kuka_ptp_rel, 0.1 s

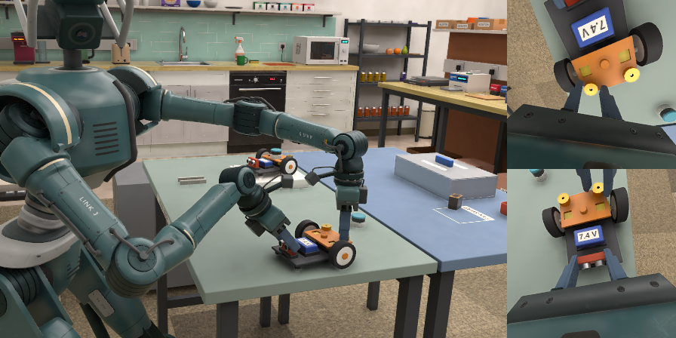R joints 47 11 -62 99 -150 74 29, 493 81 53, 48 42 -77, 65 -76 -1, 45. L joints 84 14 -88 47 -95 86 -142, 616 139 67, 0 0 -100, -9 100 0, 31. Torso joints 356. Base. Camera 640 -1035 535, -20 94 -27, 98 21 3

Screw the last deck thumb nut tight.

R: GRIP(41.2)
L: PTP_REL {A1 -0.12, A2 -0.11, A3 0.18, A4 -0.33, A5 -0.09, A6 0.16, A7 12.18}
